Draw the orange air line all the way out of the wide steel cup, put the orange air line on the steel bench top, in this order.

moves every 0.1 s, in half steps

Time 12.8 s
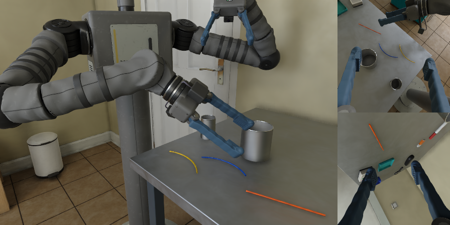C519 R539552360580557480548461579070e405531365 L541503423482573434403499525124e599521487

hold
hold
hold
hold
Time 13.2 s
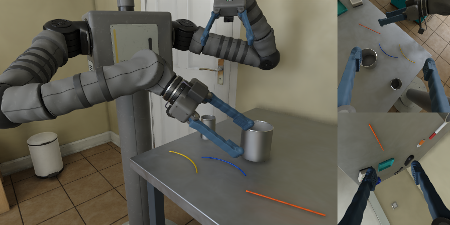C519 R539552360580557480548461579070e405531365 L541503423482573434403499525124e599521487

done
